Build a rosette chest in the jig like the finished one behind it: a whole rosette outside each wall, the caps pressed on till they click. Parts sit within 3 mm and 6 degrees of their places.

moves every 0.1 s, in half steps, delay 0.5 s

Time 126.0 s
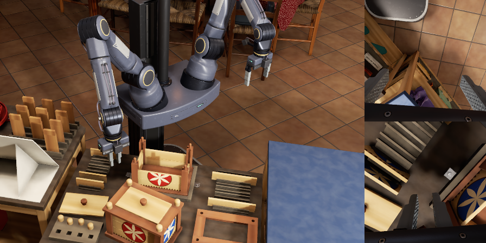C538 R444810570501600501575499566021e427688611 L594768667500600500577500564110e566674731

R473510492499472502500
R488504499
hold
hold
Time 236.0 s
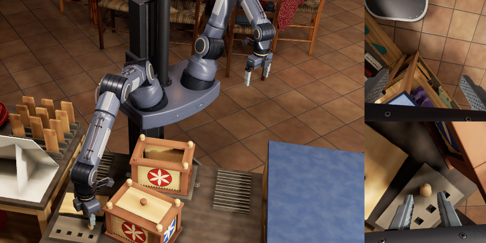C538 R432821509499600500559500419036e452720572 L594768666500600500577500564110e566674731

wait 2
R500510503
R500524503500502497500
R500534503
R500534500500500500500
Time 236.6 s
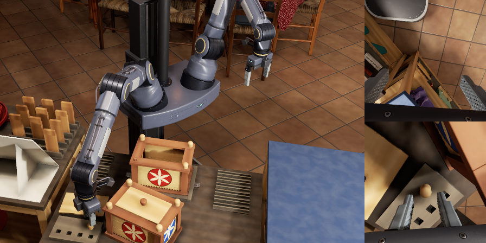C538 R433821509499600500559500419036e452720573 L594768666500600500577500564110e566674731

R500526500
R499514502
R500504503
R500500503
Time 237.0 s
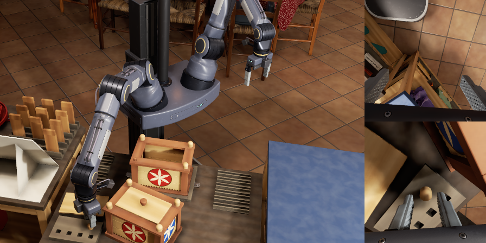C538 R433825509501600500558500419036e452723571 L594768666500600500577500564110e566674731

hold
R500498503500500500464
hold
hold
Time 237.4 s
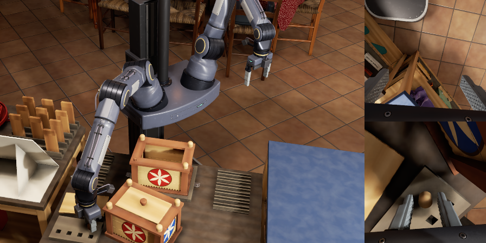C538 R433829509500600500558500419036e452725570 L594768666500600500577500564110e566674731

hold
hold
hold
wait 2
R499480502
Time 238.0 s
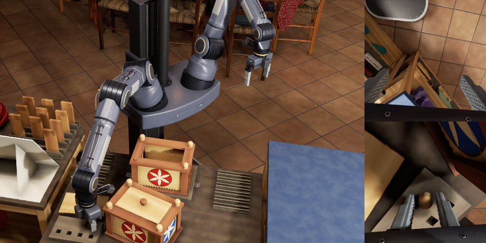C538 R433829509500600500558500419021e452725570 L594768666500600500577500564110e566674731

R499460502
R500430503
R503410505
R516406522
R528416545
R545428573
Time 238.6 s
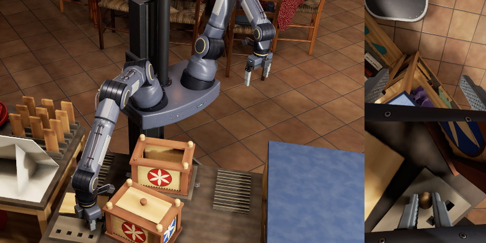C538 R433827509500600500558500419020e452723571 L594768666500600500577500564110e566674731

R558436591
R565446602
R569454607
R569460610
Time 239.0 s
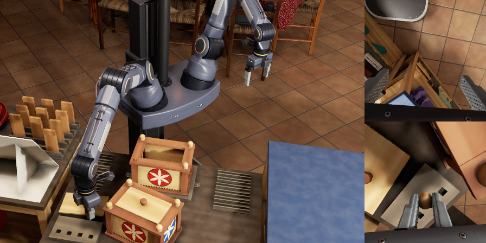C538 R435810512500600500558500419020e454709578 L594768666500600500577500564110e566674731

R571464611
R569468610
R568472604
R555484586
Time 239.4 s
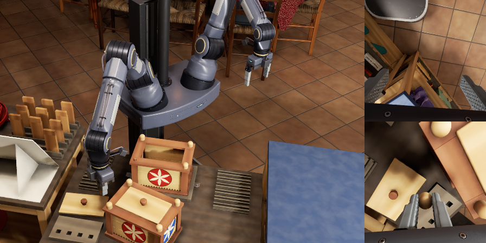C538 R447798531500600500558500419020e458689594 L594768667500600500577500564110e566674731

R542496566
R523510538
R510518516
R502514504
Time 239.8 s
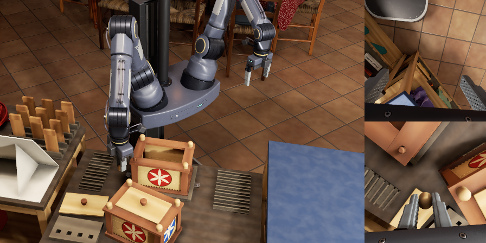C538 R461791553500600500558500419020e456678612 L594768667500600500577500564110e566674731

R499504502
hold
hold
hold
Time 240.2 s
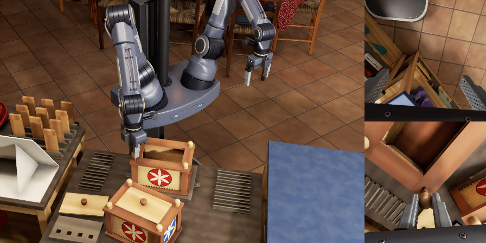C538 R469791565500600500558500419020e455676617 L594768667500600500577500564110e566674731

hold
hold
R497500500
hold
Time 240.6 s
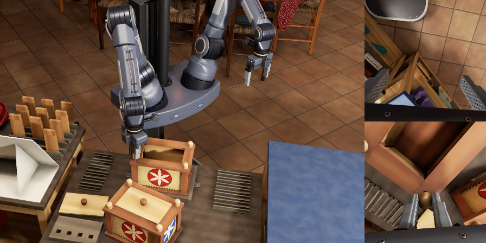C538 R469792565500600500558500419020e455676616 L594768667500600500577500564110e566674731

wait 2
R502500501
R502504501
R502508501
R499508502
R499508502
R499508502
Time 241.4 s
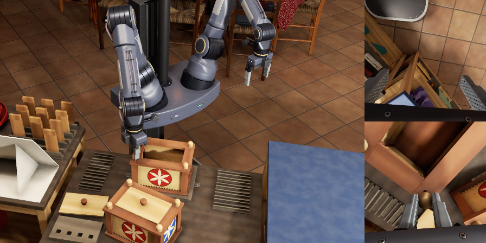C538 R469792564500600500558500419020e455676616 L594768667500600500577500564110e566674731

R499508502
R499506502
R499506502
hold
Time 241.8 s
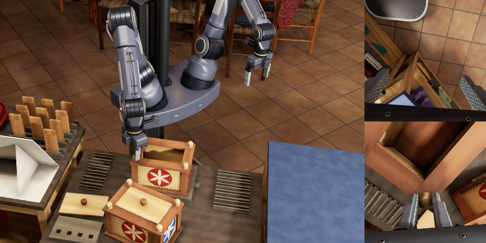C538 R469794564500600500558500419020e456677614 L594768667500600500577500564110e566674731

hold
R499500502
hold
hold
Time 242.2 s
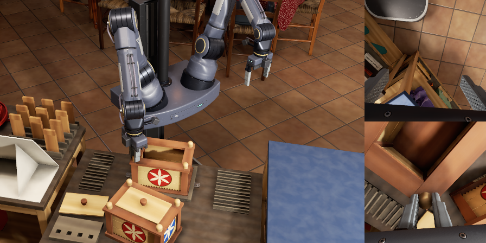C538 R469796564500600500558500419020e457677613 L594768667500600500577500564110e566674731

hold
R499498502
hold
hold
hold
R499500502500500500510
R499500502500500500508
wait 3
R500490503
R500478503
R500472500
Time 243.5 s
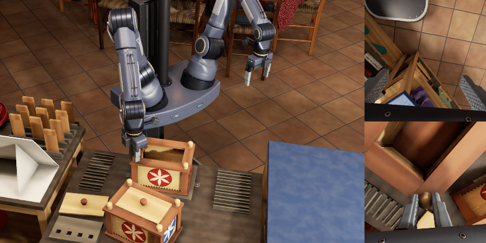C538 R469796564500600500558500419029e457677613 L594768667500600500577500564110e566674731

R499478502
R499486502
hold
hold
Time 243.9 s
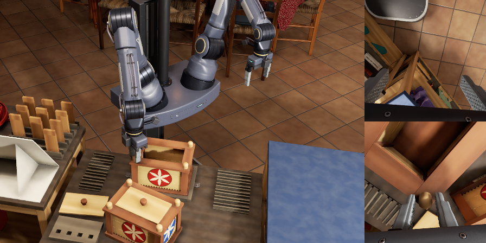C538 R469794564500600500558500419030e456676615 L594768667500600500577500564110e566674731

R499498502500500500472
hold
hold
hold
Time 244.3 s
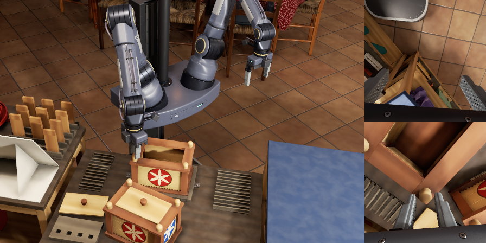C538 R469791564500600500558500419028e455676617 L594768667500600500577500564110e566674731

hold
R500502503
R500506503
R499508502
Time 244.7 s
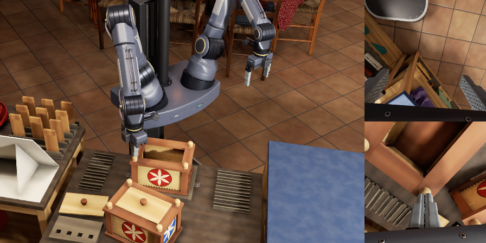C538 R469791564500600500558500419000e455676617 L594768667500600500577500564110e566674731

R499508502
R499510502
R499514502
R499516502
hold
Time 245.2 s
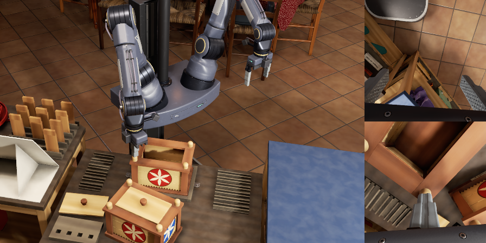C538 R469791564500600500558500419000e455676616 L594768667500600500577500564110e566674731

R498516503
hold
hold
R499500502
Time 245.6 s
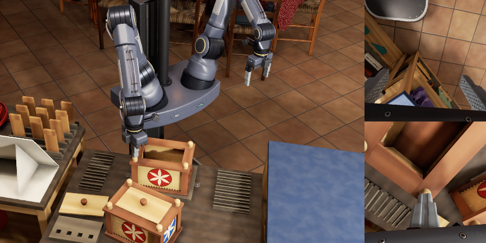C538 R469792564500600500558500419000e455676616 L594768667500600500577500564110e567674731

R496484502500500500540
R488472496500496500540
R476472489500488500540
R453500476500476500540
R433528465500466500540
R419550454500458500530
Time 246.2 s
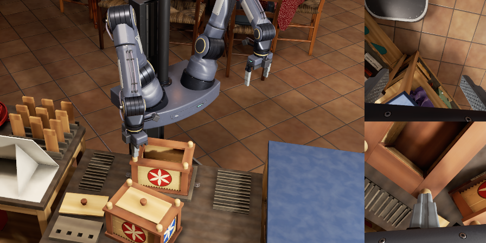C538 R469791564500600500558500419000e455676616 L594768667500600500577500564110e567674731

R413562452498454499500
R410570453498452499500
R410572453499454502500
R413572452499454502500
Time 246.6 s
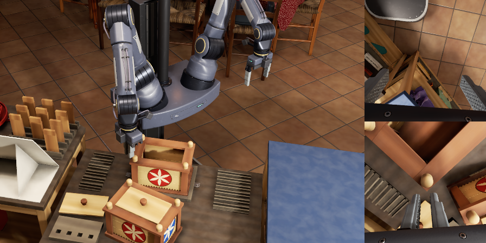C538 R460790559500600500570500429029e454677615 L594768667500600500577500564110e566674731

R418568456497454500500
R421564458497458500500
R434554464500464500500
R453540473500474500500
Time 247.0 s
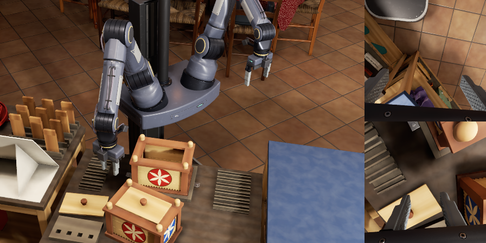C538 R442805549500600500590500456045e452687599 L594768667500600500577500564110e566674731

R470524484497484500500
R487508495497492500500
hold
hold
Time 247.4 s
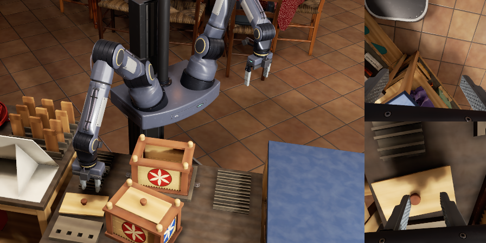C538 R426818540500600500599500484045e444700587 L594768667500600500577500564110e566674731

hold
hold
hold
hold
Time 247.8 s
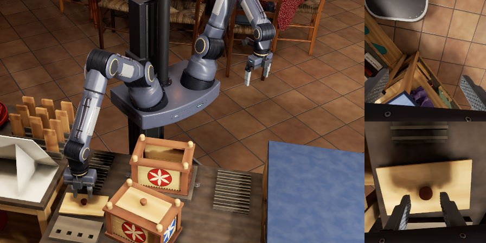C538 R422822538501600500600499492045e441704585 L594768666500600500577500564110e566674731

hold
R500510503
R502524501
R502532501
R502534501
R500526500
R499516502
R499504502
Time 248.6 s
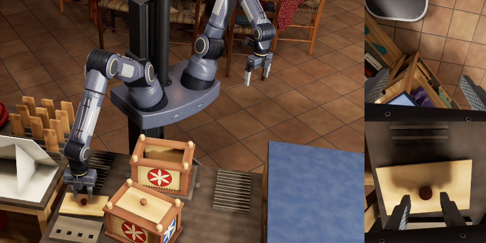C538 R422824538500600500600500491045e441705584 L594768666500600500577500564110e566674731

R500500503
R502498501500500500460
R502498501500500500460
R500498503500500500460
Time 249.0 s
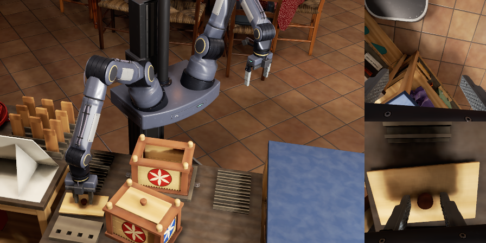C538 R422830537500600500600500491045e440709582 L594768666500600500577500564110e566674731

hold
R499498502500500500460
R499498502500500500472
hold
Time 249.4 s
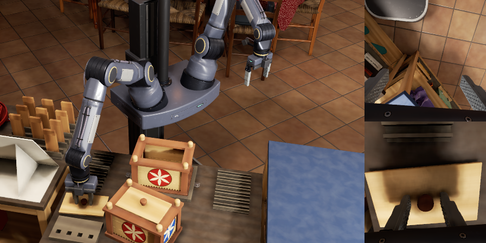C538 R422830537500600500600500491045e440709581 L594768666500600500577500564110e566674731

hold
hold
hold
hold
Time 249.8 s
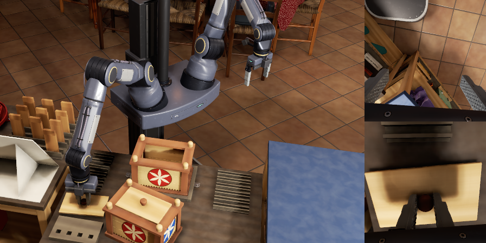C538 R422831537500600500600500491023e440709581 L594768666500600500577500564110e566674731

hold
R500480503
R500458503
R502422501
R503392502
R514374508
R529372518
R553380529500502500500
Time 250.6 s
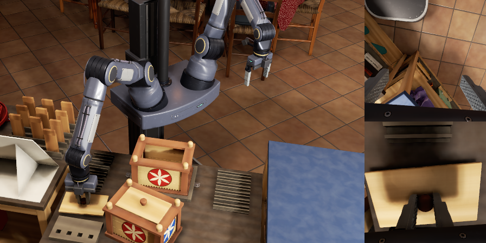C538 R422827538500600500600500491023e440707583 L594768666500600500577500564110e566674731

R572396541
R593414550500502500500
R601434556500504500500
R611446559
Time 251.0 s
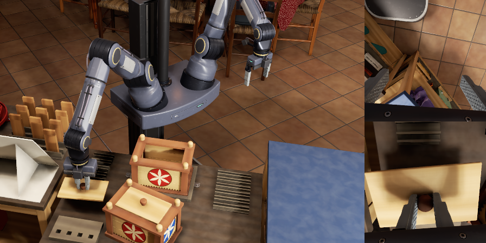C538 R425803539500600500600500491023e444692595 L594768666500600500577500564110e566674731

R612458562501504498500
R618466564
R618472564501504498500
R618478564
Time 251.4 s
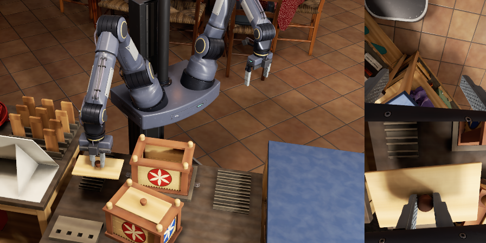C538 R443784549500600499599500489023e448679612 L594768666500600500577500564110e566674731

R616488563500504500500
R611506559
R598526554
R570552537501502498500
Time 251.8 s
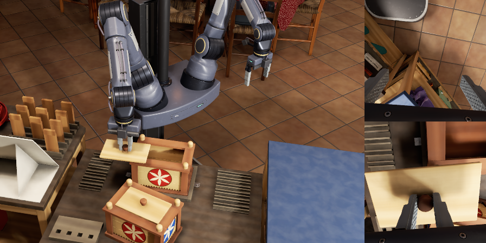C538 R467777561500600500599500487023e447675624 L594768667500600500577500564110e566674731

R538568522
R515562510
R502542504
R499520502
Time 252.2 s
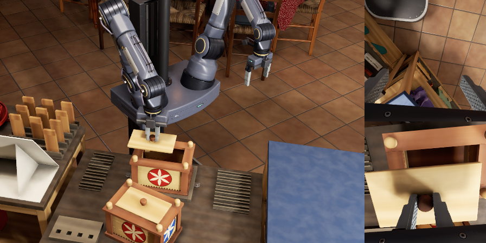C538 R490778574499600499599500485023e449674623 L594768667500600500577500564110e566674731

R499506502
hold
hold
hold
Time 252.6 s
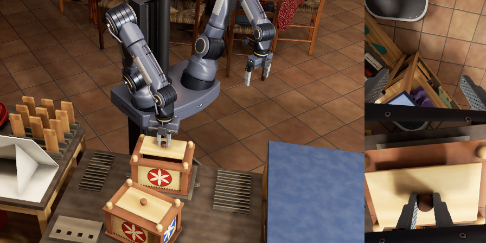C538 R496790576500600500599500484023e456676615 L594768666500600500577500564110e566674731

hold
R498498499
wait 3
R499500502
R499504502
R499508502
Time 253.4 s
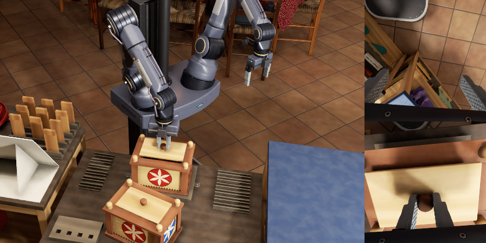C538 R495791576500600500599500484023e456677614 L594768667500600500577500564110e566674731

R499510502
R499510502
R499508502
R499506502
hold
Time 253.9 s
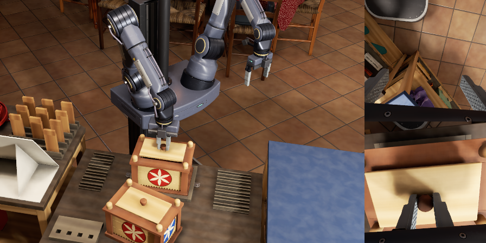C538 R495792576500600500599500484023e457677614 L594768667500600500577500564110e566674731

hold
R499500502500500500521
hold
hold
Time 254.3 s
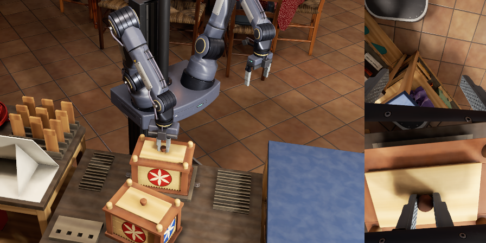C538 R496794576500600500599500484023e458677612 L594768667500600500577500564110e566674731

hold
R499498502
hold
hold
hold
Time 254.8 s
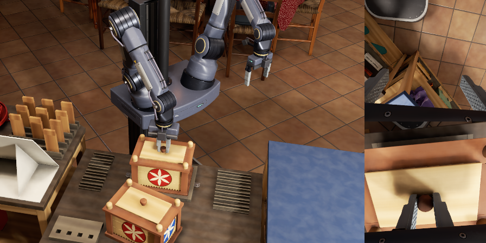C538 R496795576500600500599500484035e458677612 L594768667500600500577500564110e566674731

R499486502
R499470502
R499452502
R498442506500500500536
R488438531
R477438558
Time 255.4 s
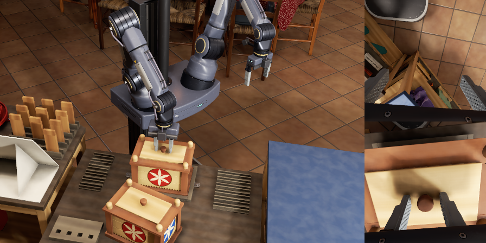C538 R495795576500600500599500484044e457677613 L594768667500600500577500564110e566674731

R471440569
R475448562
R481464544
R487478530
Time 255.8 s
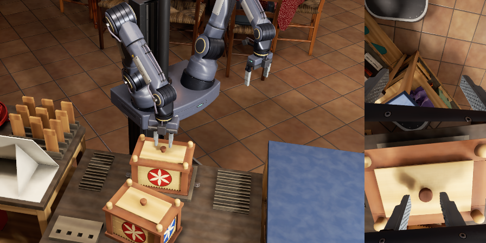C538 R495784577500600500599500484044e451675621 L594768667500600500577500564110e566674731

R493490515
hold
hold
hold
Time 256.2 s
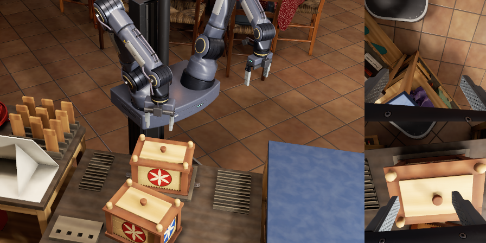C538 R490773590500600500599500484080e439674636 L594768667500600500577500564110e566674731

hold
hold
hold
hold
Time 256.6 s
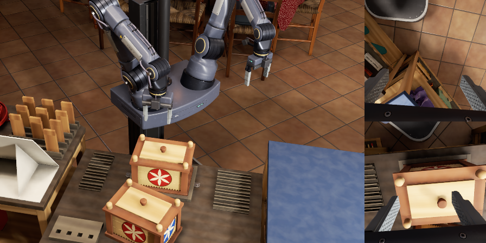C538 R489771592500600500599500484080e437674638 L594768667500600500577500564110e566674731

hold
hold
hold
hold
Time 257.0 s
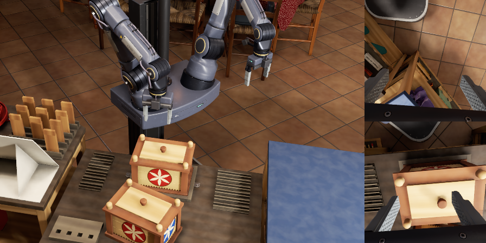C538 R489771592500600500599500484080e438674638 L594768667500600500577500564110e566674731

hold
hold
hold
hold
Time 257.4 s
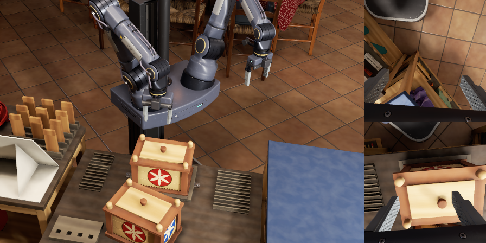C538 R489771592500600500599500484080e438674638 L594768667500600500577500564110e566674731

done
